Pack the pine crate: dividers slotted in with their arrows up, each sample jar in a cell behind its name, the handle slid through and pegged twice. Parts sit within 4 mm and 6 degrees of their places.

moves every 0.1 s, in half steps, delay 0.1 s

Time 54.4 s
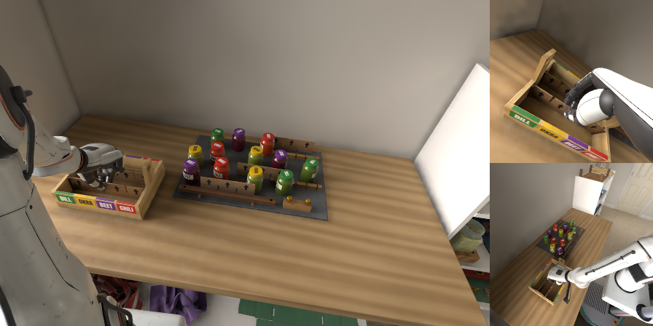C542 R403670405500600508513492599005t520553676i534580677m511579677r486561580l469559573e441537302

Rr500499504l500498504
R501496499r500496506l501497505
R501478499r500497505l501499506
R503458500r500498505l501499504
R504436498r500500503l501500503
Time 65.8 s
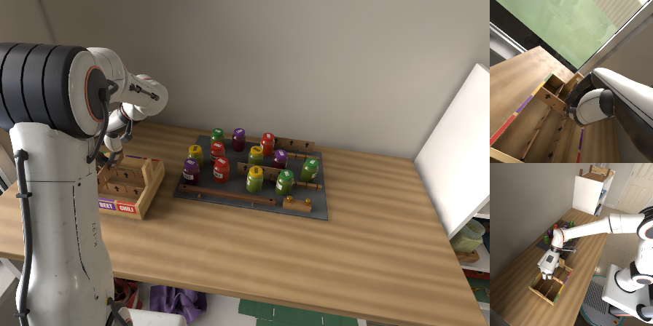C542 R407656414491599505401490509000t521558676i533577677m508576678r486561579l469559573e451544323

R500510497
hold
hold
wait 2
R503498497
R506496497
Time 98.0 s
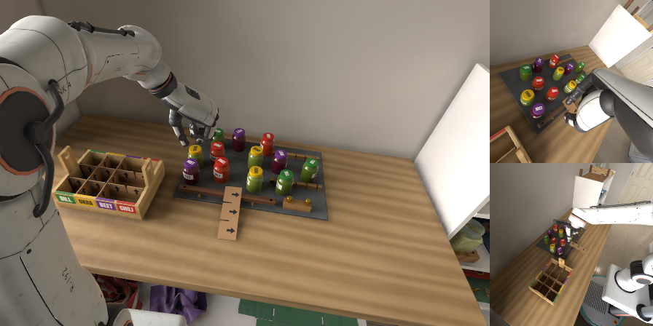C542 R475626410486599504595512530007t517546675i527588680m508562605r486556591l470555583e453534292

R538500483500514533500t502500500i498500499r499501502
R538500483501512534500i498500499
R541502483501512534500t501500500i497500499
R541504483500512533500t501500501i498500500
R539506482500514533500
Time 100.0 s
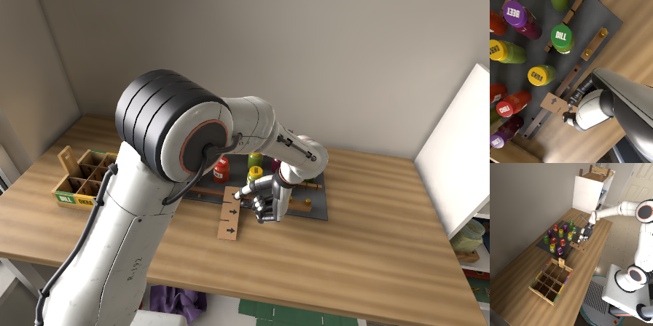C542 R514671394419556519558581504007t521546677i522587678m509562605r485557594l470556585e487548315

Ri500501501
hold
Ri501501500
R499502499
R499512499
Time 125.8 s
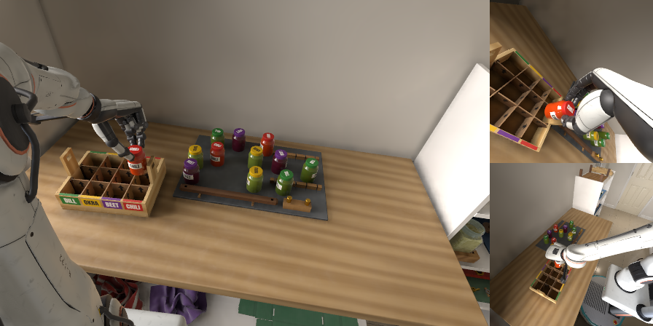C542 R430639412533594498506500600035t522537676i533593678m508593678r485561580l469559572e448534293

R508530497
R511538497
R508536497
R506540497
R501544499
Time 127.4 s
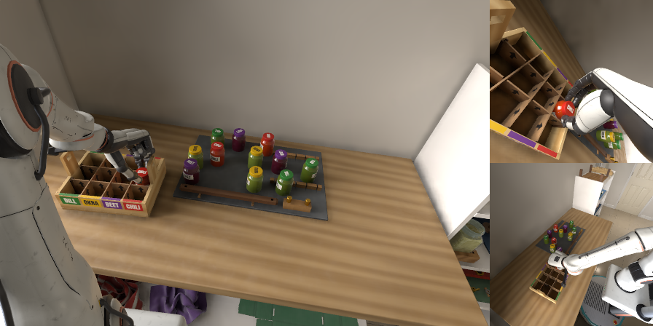C542 R432662412533594498506499600035t521536677i534593678m509593678r485561580l469559572e444537304

Rt500499500i499502500m500502500
Rt500498500i500502500m500502500
Rt500495500i500507500m500507500r500499502l500499502
Rt500490500i500511500m500512500r500500505
Rt500493500r500498505l501497507
Rr501495506l501499504
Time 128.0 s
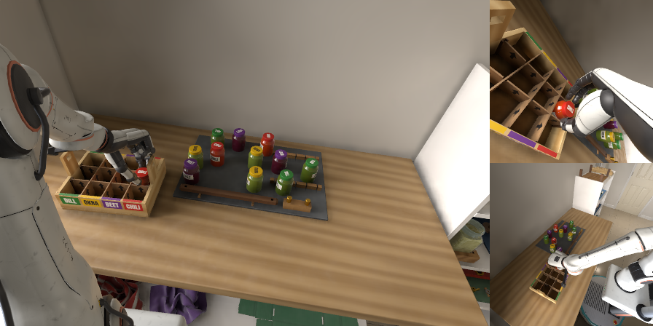C542 R432662412533594498506499600056t521527677i533604678m509605678r486560583l468558574e444537304

Rr500497506l501498507
Rr500500503l501499506
R501496499r500500503l501499505
R501478499r500500503
R503458497r500500503
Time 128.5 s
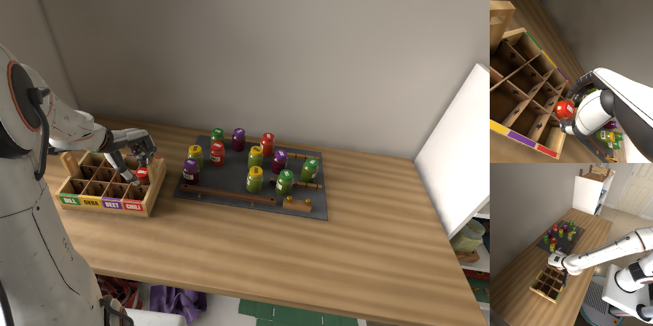C542 R432661412533594498506500600060t521525677i533607678m509608678r486557590l470555584e444537303

R504438484r500500503l500500501
R511430477499500501500r500500502
R531434496500504506500
R555448527502510510500
R571470556502514513500
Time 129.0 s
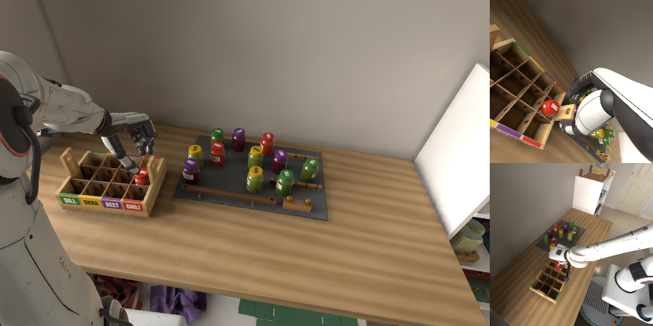C542 R436645411530595499508499600060t521525677i533607678m509608678r486557594l469555585e448534293

R576484571502514513500
R576492574503514511500
R576490577505514513500
R576490577505514513500
R576490574506512511500
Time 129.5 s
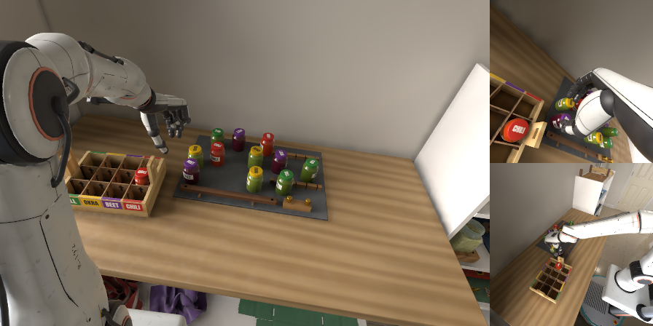C542 R455642431517598496521500598060t521525677i533607678m509608678r486557594l469555585e450536304

R576492574506514511500
R576492574507514513500
R576494577507514513500
R575498575506512511500
R567516574506512508500
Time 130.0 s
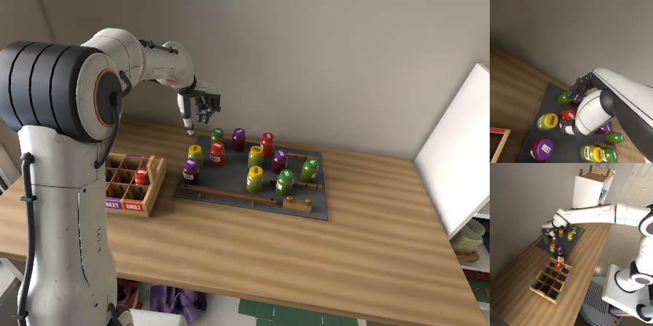C542 R474640453505600498533501594060t521525677i533607678m509608678r486557594l469555585e456543321

R562534572506510505500
R550554566504506504500
R539562555
R524556539506502500500
R513540524
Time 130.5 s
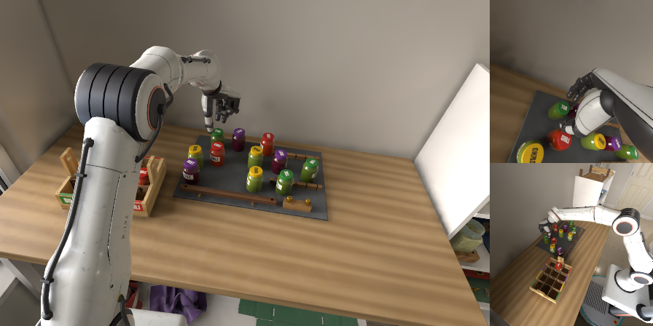C542 R487652471499600498538502592060t521525677i533607678m509608678r486557594l469555585e463557340

R506520511
R500508503501500499500
R499500499
hold
hold
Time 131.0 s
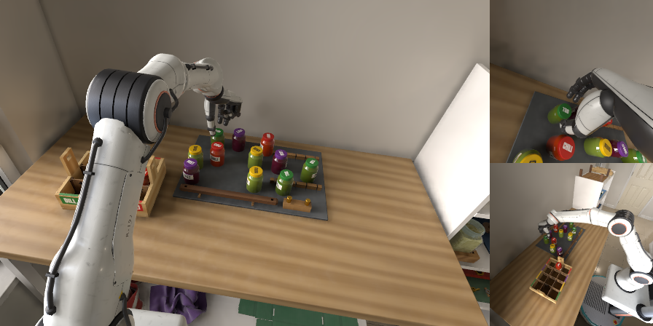C542 R488656473499600500539500592060t521525677i533607678m509608678r486557594l469555585e464560344

hold
R499498499
R497498497
hold
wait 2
R501510499t501505500i500495500m500495500
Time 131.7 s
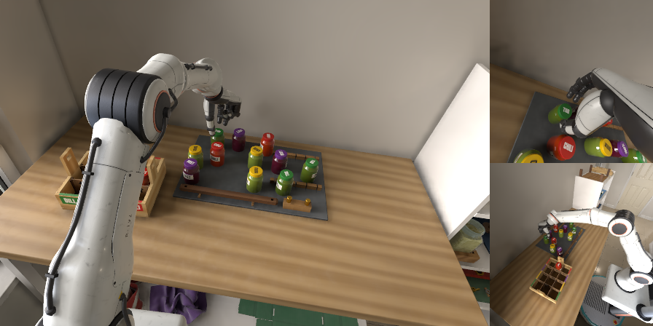C542 R488656473500600500539500592060t521525677i533607678m509608678r486557594l469555585e464560343

R500522497
R500528497t500505500i500495500m500495500
R501520499t500504500i500495500m500495500
R501510499t500504500i500495500m500495500
R500504497t500504500i500495500m500495500
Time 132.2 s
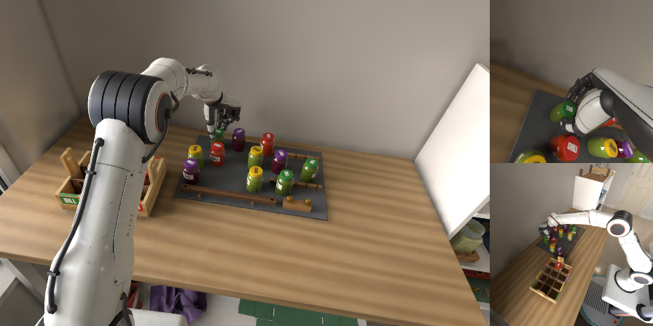C542 R488662473500600500539500592048t521531677i533600678m509601678r486557594l469555585e464561345

Rt500504500i500495500m500495500
Rt500504500i500495500m500495500
Rt500505500i500499500m500494500
Rt500505499i500497499m500498499
Rt501515496i499492498m500494497r500501497l501501497
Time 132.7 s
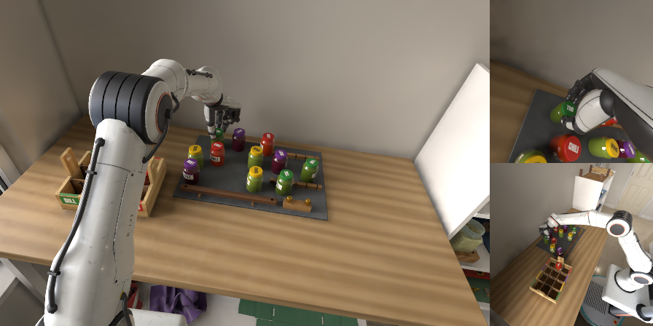C542 R488662473500600500539500592037t522536677i534594678m509594679r486557594l469555585e464562345

Rt502525493i499487497m500489495r500500496l501501496
Rt502527492i498487496m500487495r500500496
R501494499t502527492i498486496m500486495r500500496l501501496
R500482497r500500496
R499464499i498486496r500501496l501501497
R499444499r500501496l500501497
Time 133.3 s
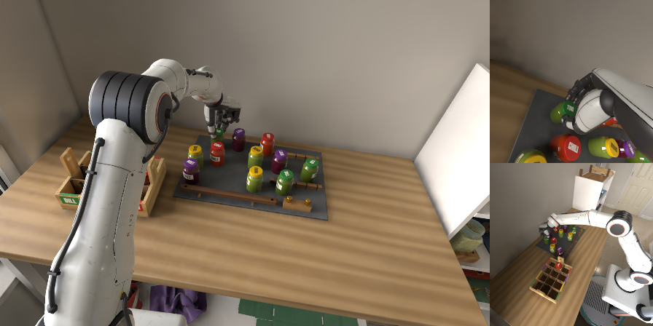C542 R488662473500600500539500592034t522538676i534593678m509594678r486557587l470557579e464561345

R500428497
R490416490r499501496l500501497
R475414480
R449430463r499501497l500501497
R426450450500498500500
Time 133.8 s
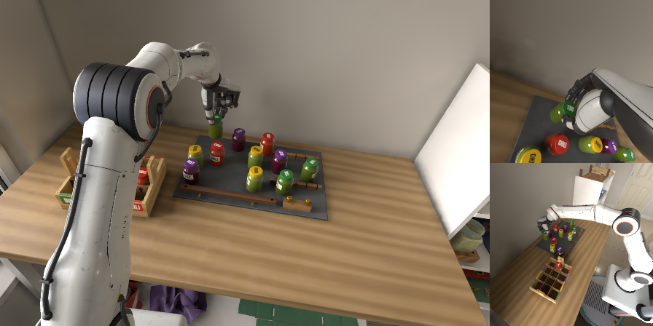C542 R485643471500600501539500592034t522538676i534593678m509594678r486558582l469559574e462555339

R413472440r500502498
R410486438499498501500
R407494435497496500500
R407494435
R407492435
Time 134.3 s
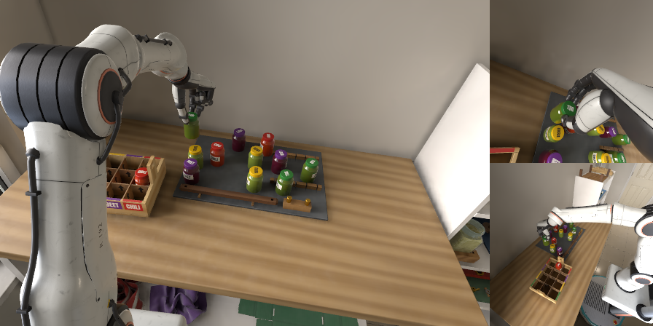C542 R463636456500600502537499593034t522538676i534593678m509594678r486560579l469559572e454544322

R406494434497498503500
R407494435497496503500
R410494435
R409494434497498500500
R407494435
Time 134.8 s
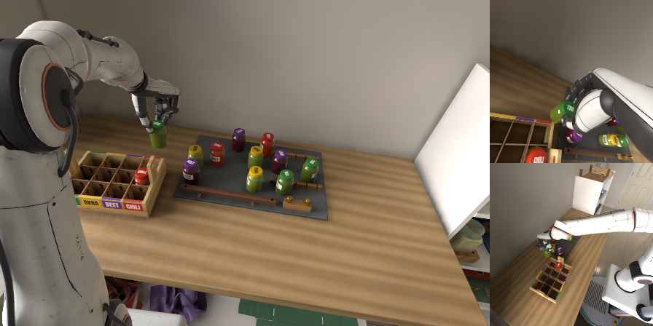C542 R439634438500600502536499593034t522538676i534593678m509594678r486560579l469559572e448538308

R407494435496496502500t503527492r499501500
R406494434
R407494432
R409496434499498501500
R409500436499496501500
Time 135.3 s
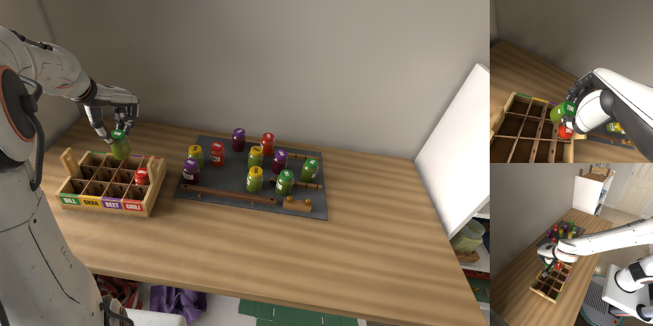C542 R414633420500600501534499594034t522538676i534593678m509594678r485561580l469559572e446535297

R410508435
R413516438
R420520442
R436520454
R457516467
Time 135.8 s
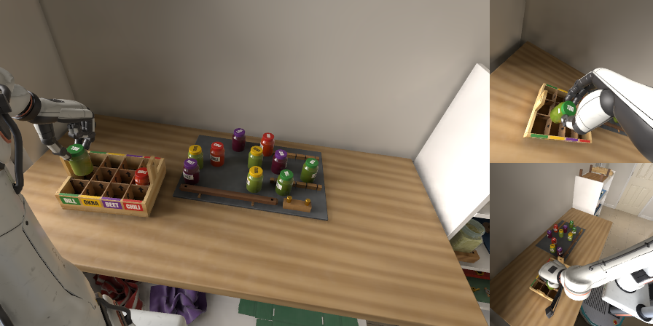C542 R390636404500600501533499595034t522538676i534593678m509594678r485561580l469559572e443535293

R480510484
hold
R500498497
hold
R501500499
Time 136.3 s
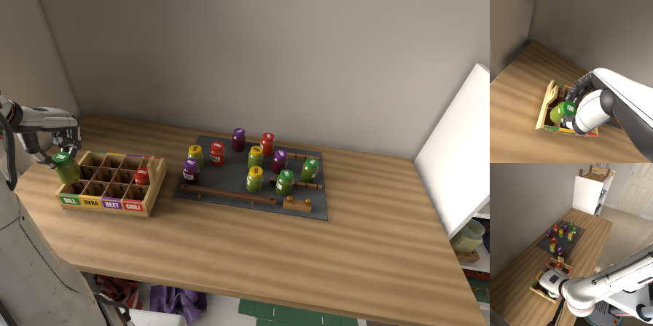C542 R384639399500600500532500595034t522538676i534593678m509594678r485561580l469559572e442535294

R501514499
R501528499
R501536499501498499500
R503538497
R501540496
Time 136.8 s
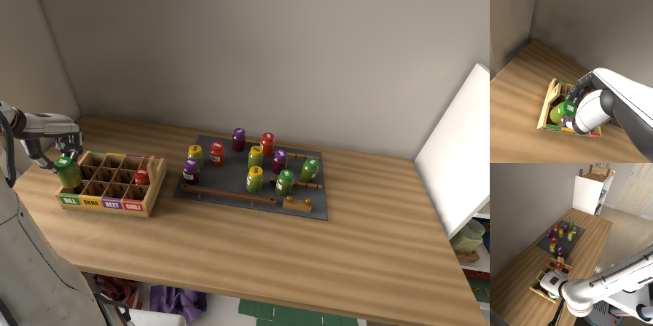C542 R384644399500600500532500595034t522538676i534593678m509594678r485561580l469559572e440536296

R503544497500500500500
R501550499
R501552499
R501542499
R503526497
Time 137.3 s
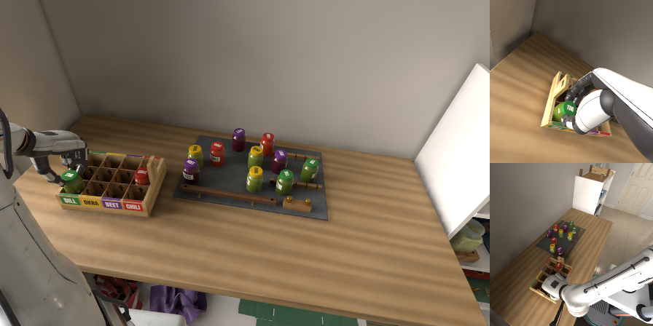C542 R384658399501600500532500595034t522538676i534593678m509594678r485561580l469559572e435537301

R501510499
hold
hold
hold
hold
